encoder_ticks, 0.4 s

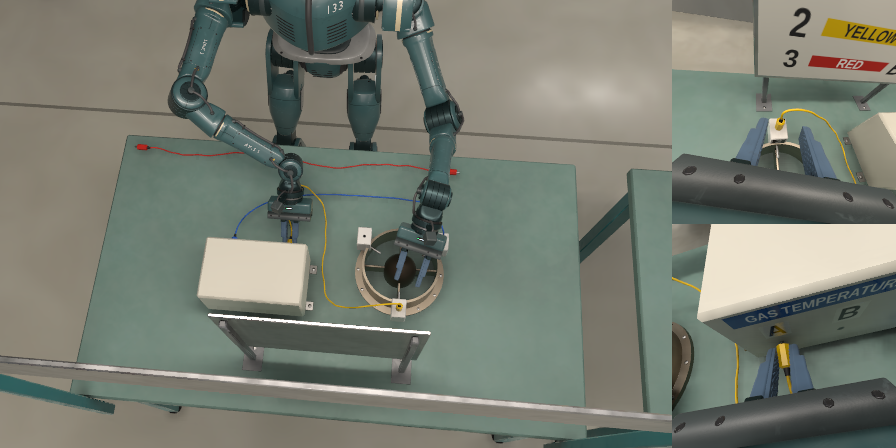R joints 88 12 -115 83 39 -59 -82, 608 -21 59, 71 1 -70, 0 -100 -1, 14. L joints 52 24 -16 72 -142 66 173, 719 288 201, 78 -20 -60, -25 -97 0, 40. Torso joints 440. Base. Camera 1149 202 1691, -35 -6 -94, -10 99 -3
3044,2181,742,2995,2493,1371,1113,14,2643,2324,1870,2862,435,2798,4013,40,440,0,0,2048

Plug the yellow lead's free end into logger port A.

3040,2173,744,2959,2498,1391,1096,0,2645,2323,1869,2856,435,2796,4010,40,440,0,0,2048
